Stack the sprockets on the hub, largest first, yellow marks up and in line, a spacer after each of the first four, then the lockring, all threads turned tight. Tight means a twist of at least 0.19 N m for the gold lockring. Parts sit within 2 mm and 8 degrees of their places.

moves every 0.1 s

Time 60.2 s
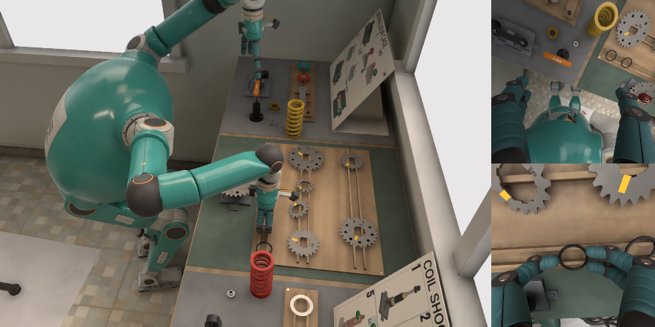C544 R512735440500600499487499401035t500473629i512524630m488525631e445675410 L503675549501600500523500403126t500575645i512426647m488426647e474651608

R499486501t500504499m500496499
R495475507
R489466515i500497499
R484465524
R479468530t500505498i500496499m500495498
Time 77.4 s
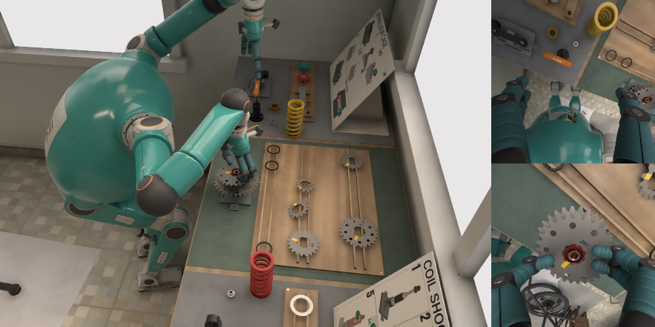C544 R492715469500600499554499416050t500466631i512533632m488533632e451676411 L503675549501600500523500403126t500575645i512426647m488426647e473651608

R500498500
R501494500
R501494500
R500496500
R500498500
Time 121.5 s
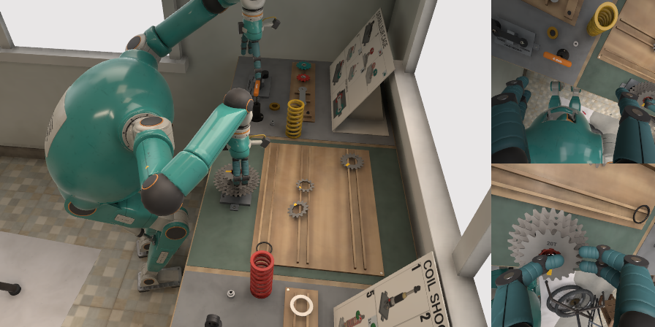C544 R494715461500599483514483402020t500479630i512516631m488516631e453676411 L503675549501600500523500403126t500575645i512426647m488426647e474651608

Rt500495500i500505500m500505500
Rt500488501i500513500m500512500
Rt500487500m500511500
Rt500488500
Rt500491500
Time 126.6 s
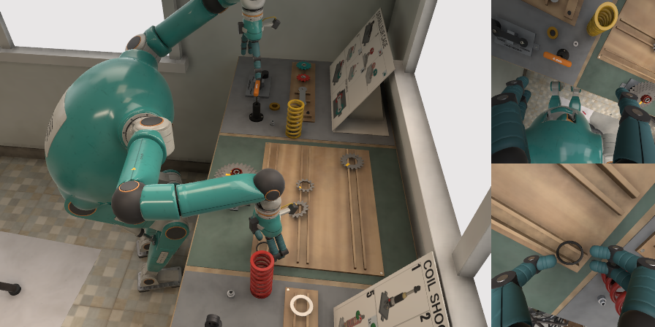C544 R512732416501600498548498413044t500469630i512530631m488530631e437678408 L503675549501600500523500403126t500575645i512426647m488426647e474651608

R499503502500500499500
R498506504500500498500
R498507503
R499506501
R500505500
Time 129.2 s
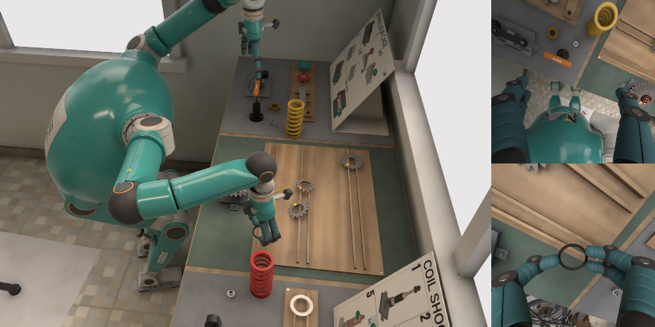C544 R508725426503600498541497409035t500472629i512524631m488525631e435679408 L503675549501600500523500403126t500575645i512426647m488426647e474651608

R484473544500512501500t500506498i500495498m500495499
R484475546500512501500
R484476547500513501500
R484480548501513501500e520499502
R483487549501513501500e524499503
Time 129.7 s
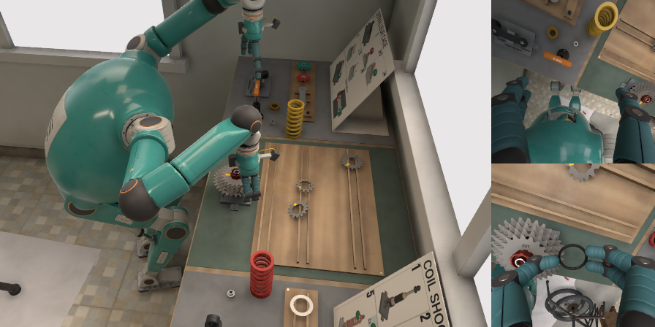C544 R499713451501600498519497402035t500472630i512524631m488524631e441677409 L503675549501600500523500403126t500575645i512426647m488426647e474651608

R484496547501512501500e524498504
R485502543500511501500
R489505531500508501500
R494505518501505501500
R497504509501503500500
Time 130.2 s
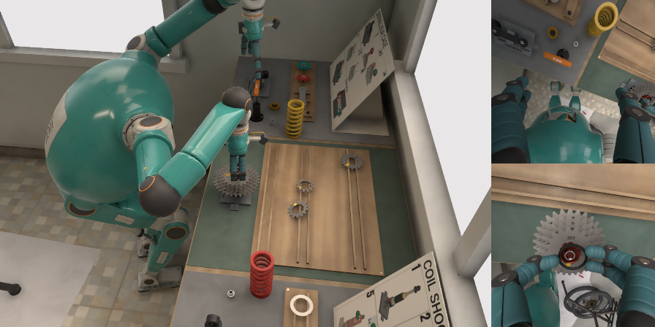C544 R493714468500600497504497400035t500472630i512524631m488524631e452676411 L503675549501600500523500403126t500575645i512426647m488426647e474651608

R498503505
hold
R500500501501500501500
hold
hold
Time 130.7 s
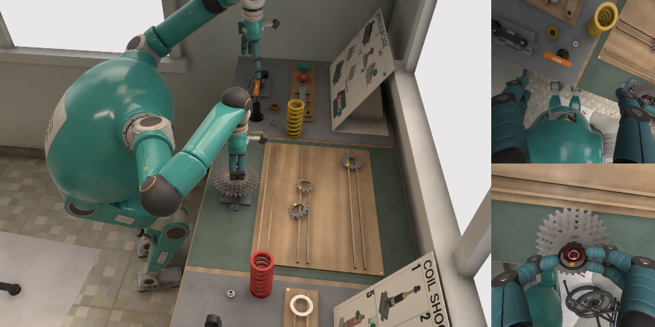C544 R493714469500600498503498400035t500472630i512524631m488524631e453676411 L503675549501600500523500403126t500575645i512426647m488426647e473651608

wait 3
R501502499
R501504499
R500504499501500500500
R500504500
R499503501
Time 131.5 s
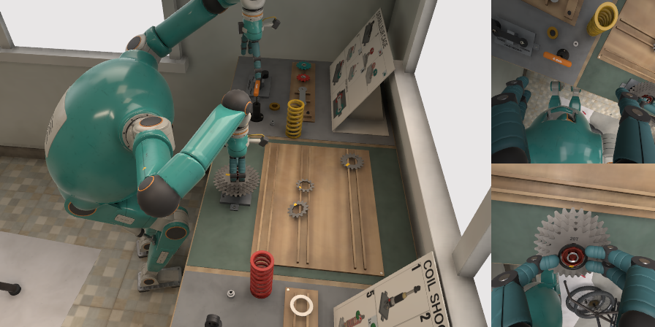C544 R493716469500600499503499400035t500472630i512524631m488524631e451676411 L503675549501600500523500403126t500575645i512426647m488426647e474651608

hold
R499500500
R499501499
R500501499
R501501499
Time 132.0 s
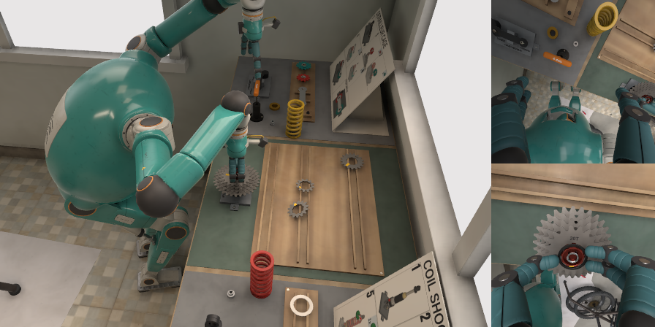C544 R492716469500600499503499400035t500472630i512524631m488524631e451676411 L503675549501600500523500403126t500575645i512426647m488426647e474651608

R501502500
R500503501
R500505501
R500506500
R500505500
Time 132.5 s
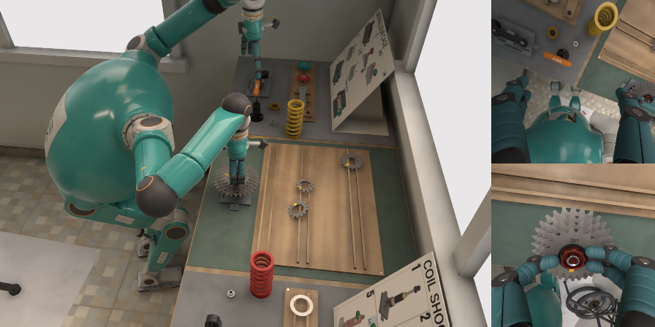C544 R493718469500600499503499400035t500472630i512524631m488524631e450676411 L503675549501600500523500403126t500575645i512426647m488426647e474651608

R500503500
R500502500
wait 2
Rt500503499i500497499m500497499
Rt500500501i500499500m500499500
Rt500498500i500502500m500502500
Rt500497500i500503500m500503500
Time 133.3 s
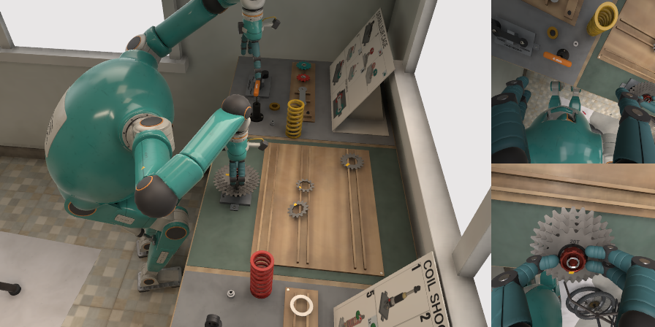C544 R493719469500600499503499400036t500472630i512524631m488525631e450676411 L503675549501600500523500403126t500575645i512426647m488426647e474651608

Rt500495500i500505500m500505500
hold
Ri500504500m500503500
Rt500498500m500502500
R500497500t500501500
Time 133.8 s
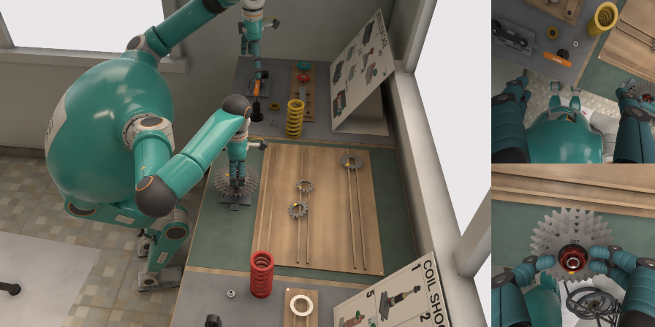C544 R493719469500600499503499400045t500467629i512529631m488529631e450676411 L503675549501600500523500403126t500575645i512426647m488426647e474651608

R500490500t500500501i500499499m500499499
R507486502t500503501i500497499m500497499
R518487505499501500500t500504500i500495499m500495499
R531492508499502501500t500499500i500501500m500501500
R543498511500502500500t500500499
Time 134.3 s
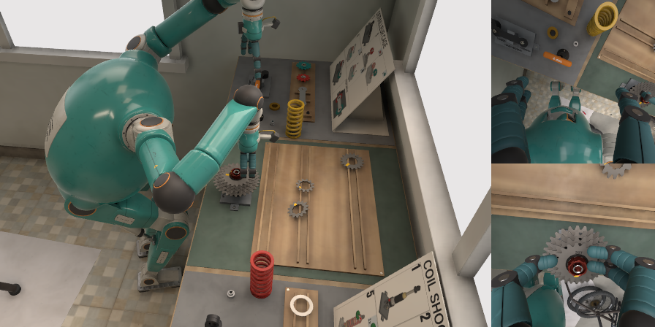C544 R502714471499600499501499400041t500469630i512527630m488527630e459676413 L503675549501600500523500403126t500575645i512426647m488426647e473651608

R549502513500502500500
R550504514500503499500
R550507515500503499500e539504522
R550509514499502499500e536504523
R550509514499502499500e534506524
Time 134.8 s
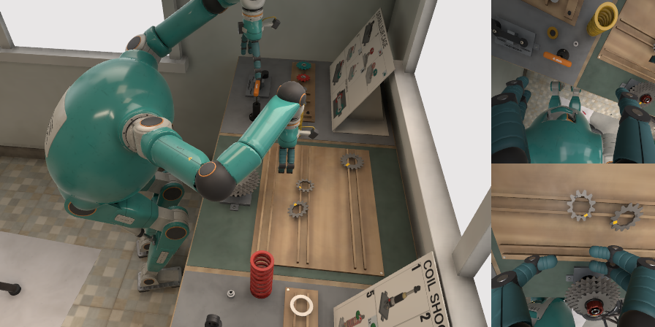C544 R529717479499600498497498400042t500470629i512529630m488529630e482679425 L503675549501600500523500403126t500575645i512426647m488426647e473651608

R550511514500503499500e532506526
R550512514
R550512513500502498500
R550512513499503498500
R550512513
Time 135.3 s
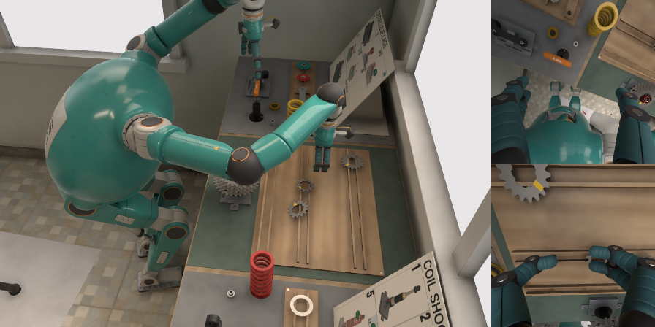C544 R556723486499600498492498400042t500470629i512529630m488529630e499683441 L503675549501600500523500403126t500575645i512426647m488426647e473651608

R550511514500502499500
R551511514500503499500
R547510513499503498500
R541508511
R532507508499501498500
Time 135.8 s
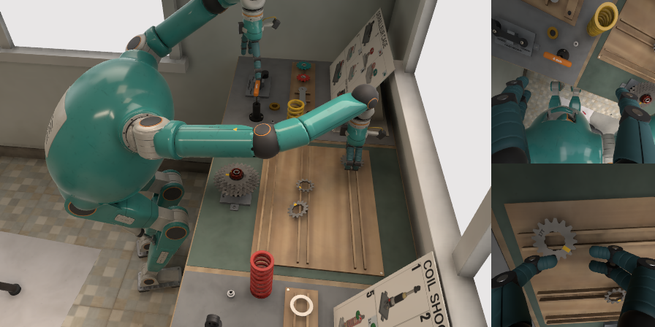C544 R580729493498600498488498401042t500470629i512529630m488529630e511686467 L503675549501600500523500403126t500575645i512426647m488426647e474651608

R520507504
R509507501
R504505500
R502504500
hold
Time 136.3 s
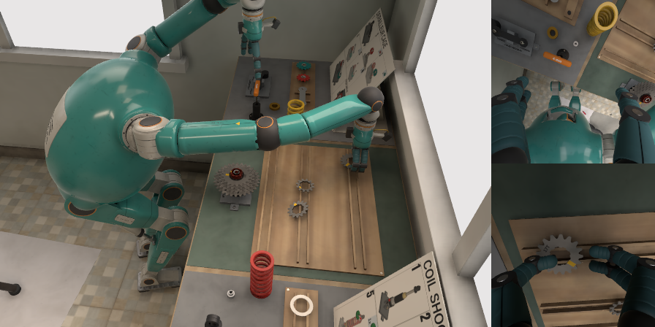C544 R584732494500600497487497401042t500470629i512529630m488529630e513687476 L503675549501600500523500403126t500575645i512426647m488426647e474651608

R500501500
hold
hold
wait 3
R498502499t500506500i500494500m500494500
R496505498501500501500i500490500m500490500
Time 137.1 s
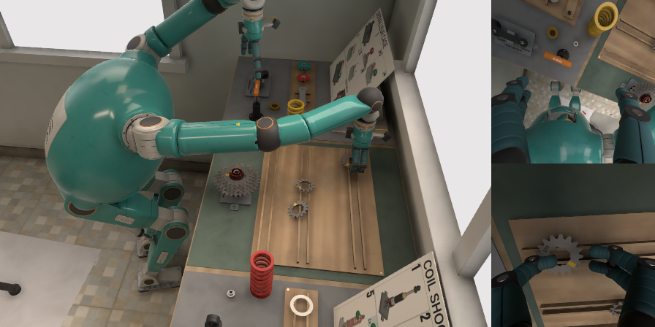C544 R583732494500600497487497401040t500471629i512528630m488528630e513687475 L503675549501600500523500403126t500575645i512426647m488426647e474651608

R496508497i500496500m500495500
R498508498i500496500m500495500
R499506499t500501500i500497500
R500504500t500502500
Rt500503500
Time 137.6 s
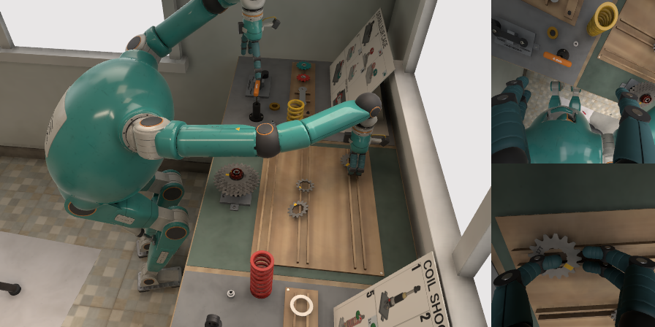C544 R582736493499600498487498401027t500476629i512520630m488520630e513689472 L503675549501600500523500403126t500575645i512426647m488426647e474651608

Rt500501500m500499500
Rt500503498i500497499m500497499
Rt500504498i500496499m500495499
Rt500504498i500496499
Rt500500501i500502501m500502501
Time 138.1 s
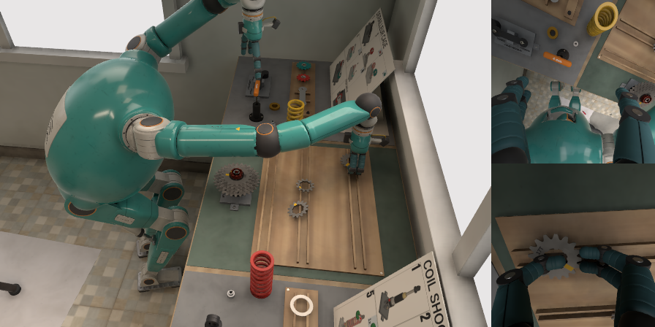C544 R582736493499600498487498401018t500481628i512516629m488516630e513689472 L503675549501600500523500403126t500575645i512426647m488426647e474651608

Rt500502502i500498501m500498501
R500501500t500503502i500497501m500496501
Rt500504501
Rt500505500i500496500m500495500
Rt500499500i500496500m500501500
Rt500500499i500499500m500499499
Rt500503498i500498499m500497499
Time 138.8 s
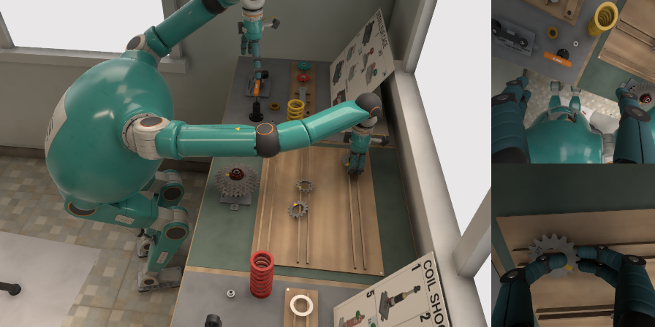C544 R582736493499600498487498401013t500483629i512513630m488514630e513689472 L503675549501600500523500403126t500575645i512426647m488426647e474651608

Rt500506497i500496498m500495498
Rt500508496i500495497m500494497
hold
R500500500i500494497m500493497
R499494500
R496487499500501500500
R483482495500505500500
R469482490499509501500
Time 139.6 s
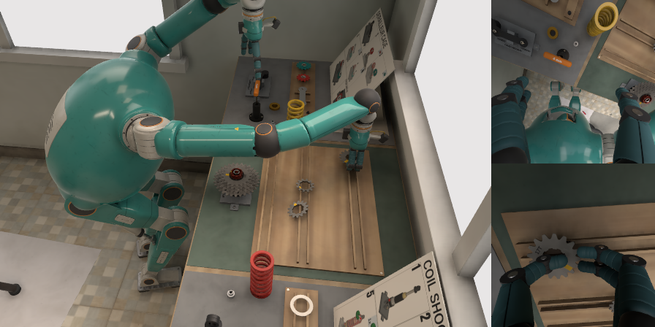C544 R579731492499600498484498401012t500484629i512513630m488514631e511687467 L503675549501600500523500403126t500575645i512426647m488426647e473651608

R458484487499511502500
R453487486499512503500e479491454
R450487485499513503500
R450487486498514503500
R450488486498514503500
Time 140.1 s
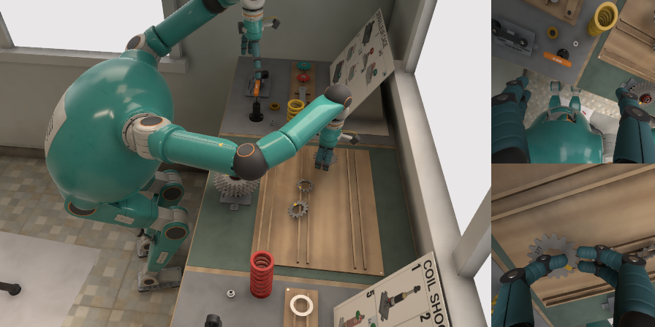C544 R555723485496600496463494407012t500484629i512513630m488513631e500683443 L503675549501600500523500403126t500575645i512426647m488426647e474651608

R451488485498513503500
R450487485498513503500
R450487486498513503500
R450488485498514502500
R451488485498514502500
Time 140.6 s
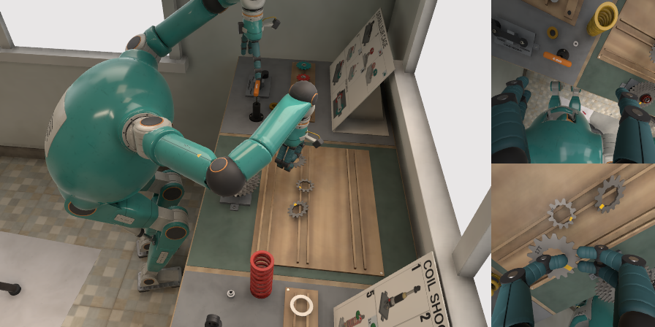C544 R528717477492599493442489420012t500484630i512513630m488513631e486679428 L503675549501600500523500403126t500575645i512426647m488426647e474651608

R450489485498513503500
R450491486498513503500t500506497m500494497
R450494486497513502500t500504498i500497498m500496498
R450495486497513502500t500503499i500498499m500497499
R454497486498512502500
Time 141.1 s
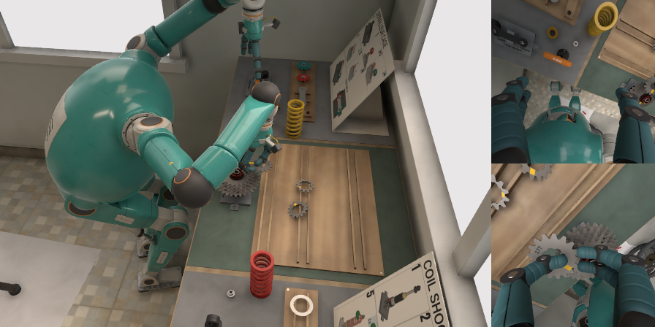C544 R501713469487599491424484436012t500484630i512513630m488513631e467676416 L503675549501600500523500403126t500575645i512426647m488426647e474651608

R461499488498510502500
R473500493498507502500m500497498e482502493
R484500496499505502500
R493499498
R496499498
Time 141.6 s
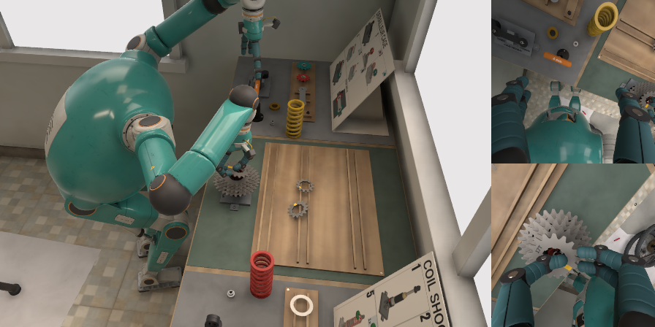C544 R488712465484598490418481446012t500484630i512513630m488513630e457676412 L503675549501600500523500403126t500575645i512426647m488426647e474651608

R498500499
hold
hold
hold
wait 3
R500501500499500500500
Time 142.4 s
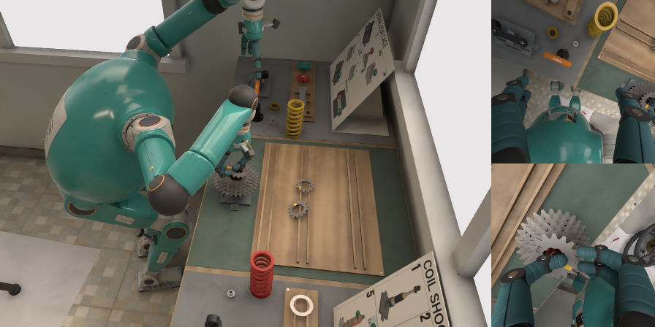C544 R487712465484598490418481446012t500484630i512513630m488513630e457676412 L503675549501600500523500403126t500575645i512426647m488426647e474651608

R500502500
R500503500498500500500
R500503500
R500503500499500500500
R500503500
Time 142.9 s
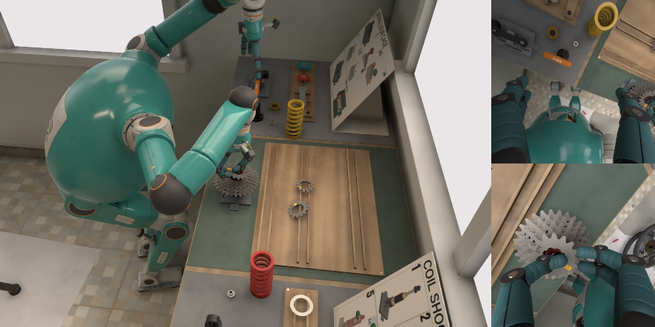C544 R487714465484598488418480447012t500484630i512513630m488513630e458676412 L503675549501600500523500403126t500575645i512426647m488426647e474651608

R499503501
hold
R499501501
R499500500
R499500499
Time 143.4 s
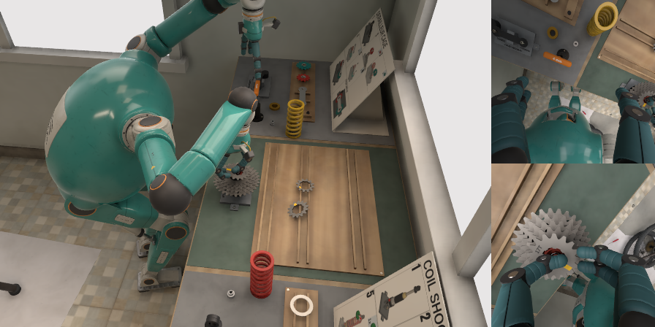C544 R487715465484598488418480447012t500484630i512513630m488513630e457676412 L503675549501600500523500403126t500575645i512426647m488426647e474651608

R498500498
R498500499500502500500
R498501499500503499500m500498499
R499501498501499499500t500504498i500499500
R499501498502495499500
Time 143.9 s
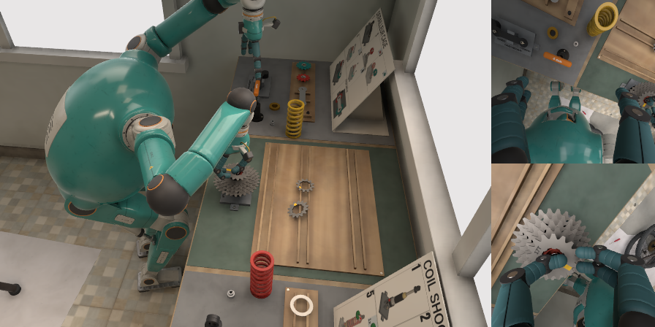C544 R487715465485598489418481446011t500483630i512511630m488511629e456676412 L503675549501600500523500403126t500575645i512426647m488426647e474651608

R499501498501497498500
R498501499501501498500t500504498
R498501499500502499500
hold
hold
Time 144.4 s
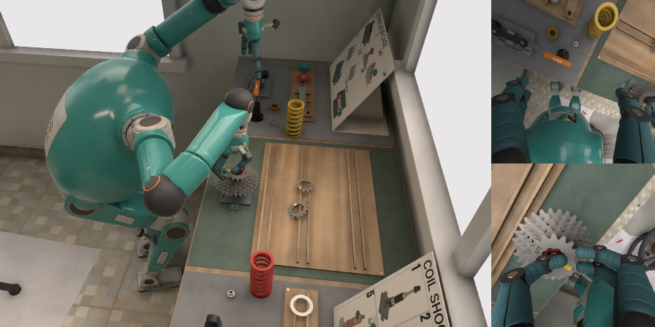C544 R487715465487599490417484446010t500484630i512511630m488511629e454677411 L503675549501600500523500403126t500575645i512426647m488426647e474651608

R499499499499500501500
R500498499498499502500
R500498499497499503500
R500498499498499503500
hold
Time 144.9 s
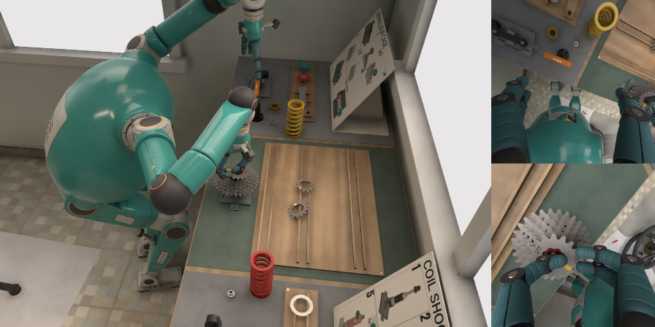C544 R487714465483598487419479446009t500485630i512511630m488511629e457676412 L503675549501600500523500403126t500575645i512426647m488426647e473651608

R498499500499500501500
Rt500503499i500498500m500498500
R500500500
R500500499
Rt500502499i500498500m500498500
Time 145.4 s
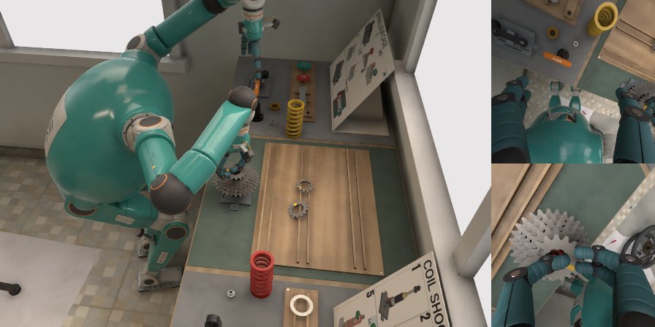C544 R486714465483598486419478446005t500488629i512509630m488509629e458676413 L503675549501600500523500403126t500575645i512426647m488426647e474651608

R499500500500502499500t500502499
R499501500500503499500t500503499
R500501499501499499500i500499500m500499500
R501501498502494499500i500499500m500499500
R501501499502497498500t500502499m500498500
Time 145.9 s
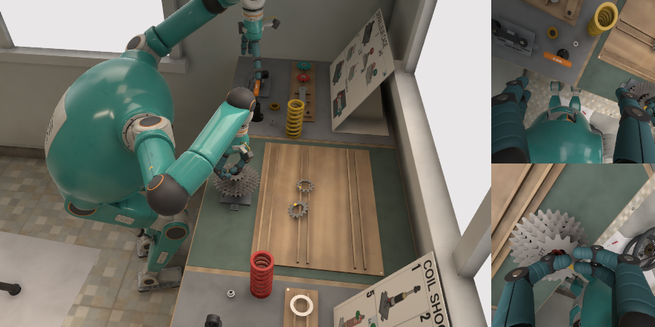C544 R487715464485598487420480444001t500489629i512508629m488507629e456676412 L503675549501600500523500403126t500575645i512426647m488426647e474651608

R500501501502501498500i500499500
R499501501501502498500t500502498i500499500
hold
Ri500499500
Rt500503499
hold
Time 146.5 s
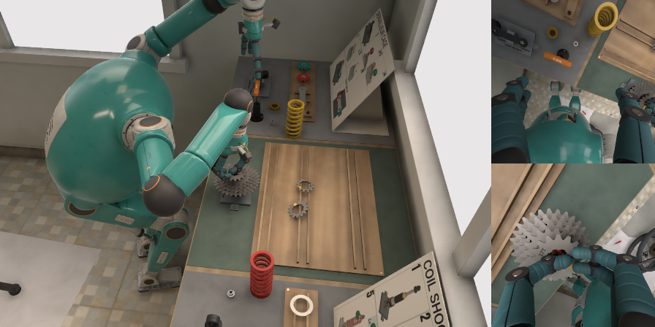C544 R486715465487599489418483445000t500490629i512506629m488506629e454676411 L503675549501600500523500403126t500575645i512426647m488426647e474651608

Rm500499501
R501499501500500501500i500499501
R502497501498502503500
R504495502497503504500t500503498i500499500m500499500
R504495502497503504500i500499500m500499500
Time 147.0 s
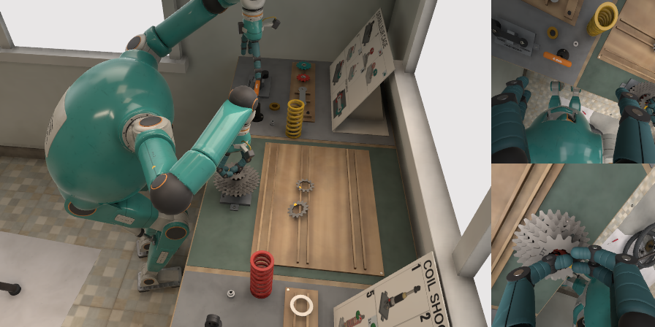C544 R487713465482598487417478448000t500491629i512505629m488505629e458676413 L503675549501600500523500403126t500575645i512426647m488426647e474651608

R503496501497503504500i500499500e511496506
R503497501498502504500i500499500m500499500e507494505
R502499501499501503500
R501499501
Re500498501
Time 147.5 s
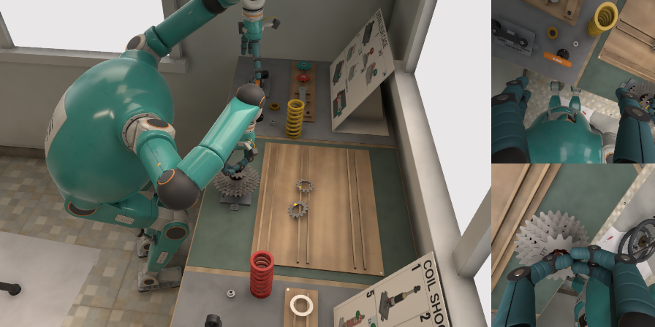C544 R488712466478596484417473451000t500492629i512504629m488504629e462675415 L503675549501600500523500403126t500575645i512426647m488426647e474651608

R500499500500500500500
R500500500
hold
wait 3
R501502500500500501500
R502504501499500503500e503499502
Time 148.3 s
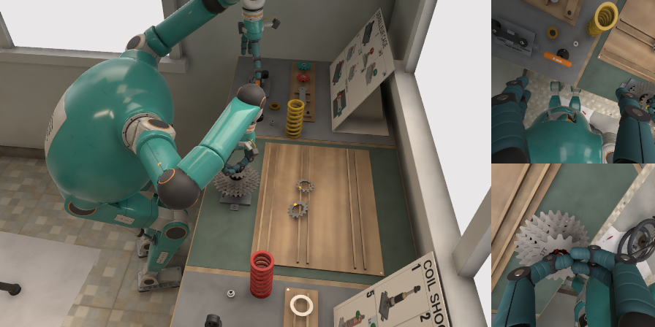C544 R488712466477596484417472451000t500492629i512504629m488504629e462674415 L503675549501600500523500403126t500575645i512426647m488426647e474651608

R502504501499500503500
R501504502500499503500
R501504501e501499501
R501503500e498496501
R499502501e499498501
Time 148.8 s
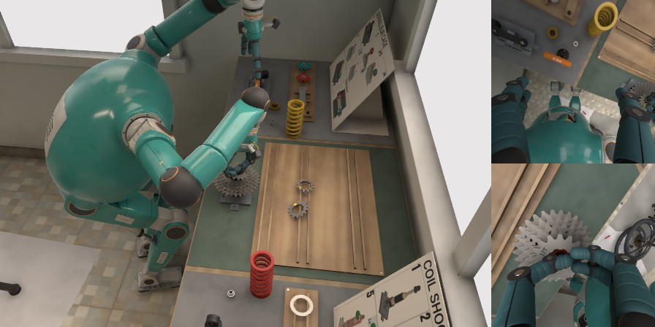C544 R489715466474595483419469450000t500492629i512504629m488504629e463674416 L503675549501600500523500403126t500575645i512426647m488426647e474651608

R499501502e501501500
R499501501
R499501499
Re494492501
R498502498
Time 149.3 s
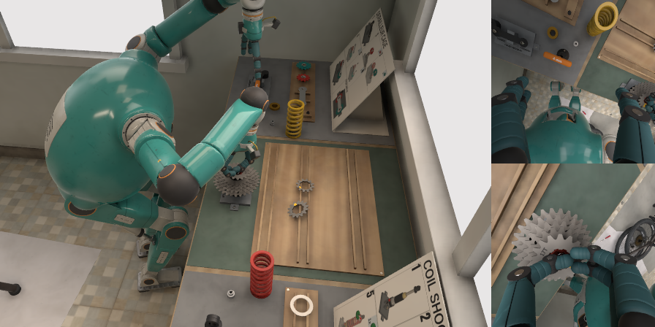C544 R489715466474595484419470450000t500492629i512504629m488504629e462673416 L503675549501600500523500403126t500575645i512426647m488426647e474651608

R498502498500502500500
R499502499500503499500e490487503
R499502499500499499500e489486504
R499502499501495499500t500503498i500499500m500499500e489486504
R499502499501497499500
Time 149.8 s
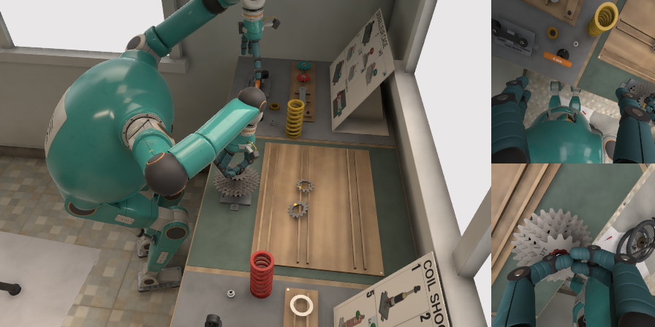C544 R489715466476596484419472449000t500492629i512504629m488504629e456665417 L503675549501600500523500403126t500575645i512426647m488426647e474651608

R499502499501501499500
hold
R499502499500501500500
hold
hold
Ri500500501m500500501
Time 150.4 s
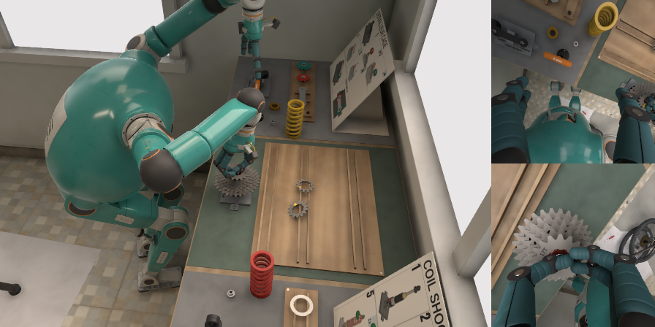C544 R489715466478596486418474450000t500492629i512504629m488503629e454663417 L503675549501600500523500403126t500575645i512426647m488426647e474651608

Rt500497500i500506502m500506502e498496502
Rt500488501i500516502m500516502
Rt500481502i500520502m500521502e498496502
R501502500t500480502i500517501
Rt500481502i500514500m500514500
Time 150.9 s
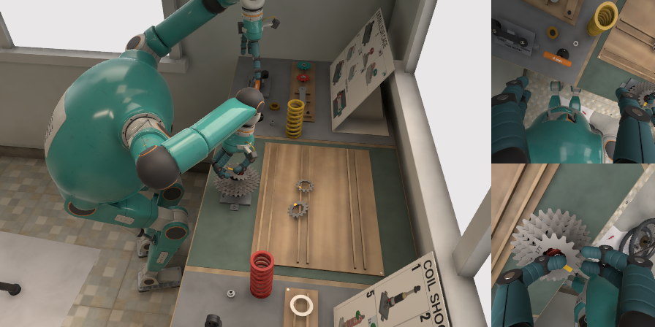C544 R488715466478596486418474450024t500480628i512521630m488521630e452661418 L503675549501600500523500403126t500575645i512426647m488426647e474651608

Rt500483503i500507500m500507500
Rt500485504m500503500
Rt500487505
hold
hold
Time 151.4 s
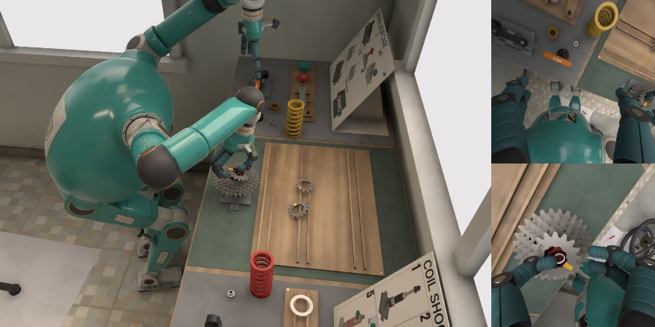C544 R488714466478597486417474450041t500469627i512528630m488528630e452661418 L503675549501600500523500403126t500575645i512426647m488426647e474651608

Re500498502
Rt500493505
Rt500494505e501497502
hold
Rt500495505
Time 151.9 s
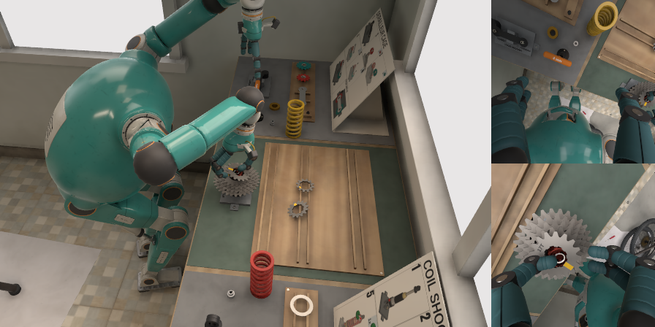C544 R488714466479597486417475450041t500470628i512528630m488527630e451659419 L503675549501600500523500403126t500575645i512426647m488426647e473651608

Rt500495505
R500503499t500495505
R500500499t500495505
R501499500500500500500
R502499501502500498500t500496503
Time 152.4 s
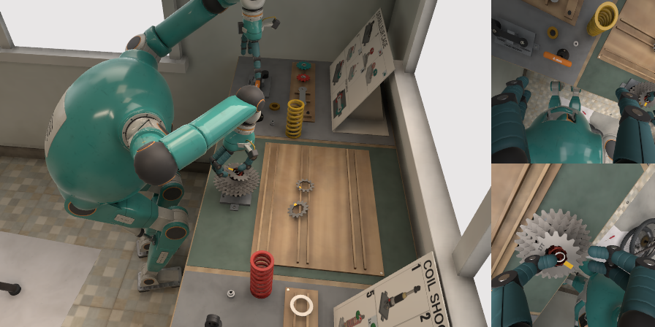C544 R489713466479597486417475450042t500469632i512528630m488527630e451659419 L503675549501600500523500403126t500575645i512426647m488426647e474651608

R503499502504500495500t500497502
R505500503505500492500t500499500
R506500504505500491500t500503498
R506500504506500491500t500505497e486503495
R505501504506500491500t500504497e485504495
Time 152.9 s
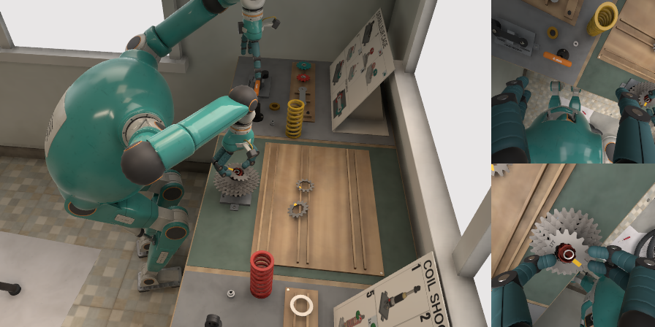C544 R492713468492600495415491448041t500469631i512528630m488527630e444659418 L503675549501600500523500403126t500575645i512426647m488426647e473651608

R504503503505500492500
R502507502
R501508501501500498500
R500503500
R500496500
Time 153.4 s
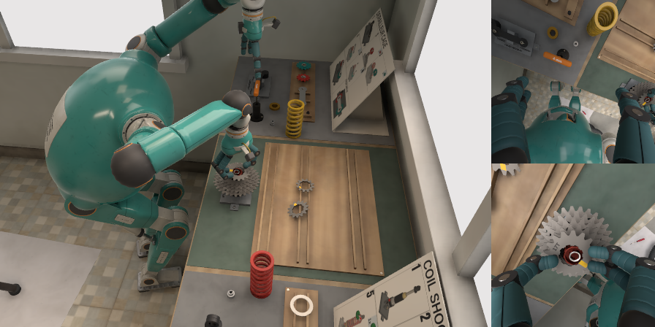C544 R493715469500600500415500448039t500471629i512528630m488527630e439659417 L503675549501600500523500403126t500575645i512426647m488426647e473651608

R500494500
R500495500
hold
R500499500
hold
